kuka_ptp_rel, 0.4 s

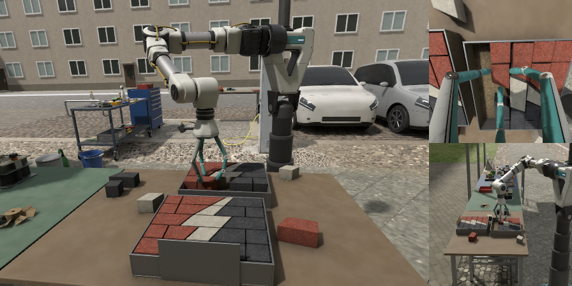R joints 72 95 -102 108 -99 61 70, 310 -482 67, 0 0 -100, -58 82 0, 51, tips 0 -33 199, 28 15 199, -28 16 199. Torso joints 473. Base. Camera 1026 -657 404, -92 26 -28, 28 96 -2

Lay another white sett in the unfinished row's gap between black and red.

PTP_REL {A1 0.57, A2 1.61, A3 1.67, A4 -3.33, A5 3.09, A6 1.67, A7 -6.86}
GRIP(80.8)
SET_thumb({thumb_x 0.0, thumb_y -16.3, thumb_z 0.0})
SET_index({index_x 13.9, index_y 8.1, index_z -0.1})
SET_middle({middle_x -15.9, middle_y 8.9, middle_z 0.3})
